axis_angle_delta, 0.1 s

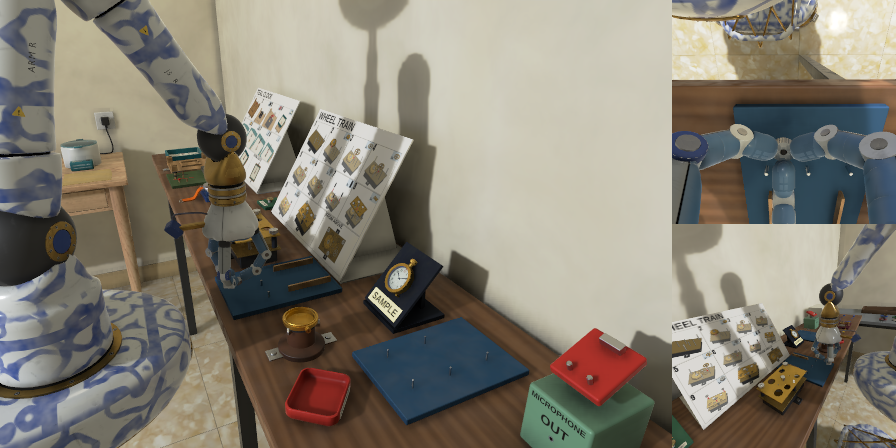R 325 102 907, -1 0 -100, 50 87 0, 13, tips 0 -14 132, 12 7 132, -13 7 133. Base. Camera 189 -604 1303, 39 84 -38, 90 -43 -1

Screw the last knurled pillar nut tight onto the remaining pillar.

position: 0.0 0.0 0.4; rotation: 0.00 0.00 1.00 2.0; gripper: 0.0; thumb: 0.0 0.3 -0.2; index: -0.3 -0.2 -0.2; middle: 0.5 -0.3 -0.3
base: 0.0 0.0 0.0
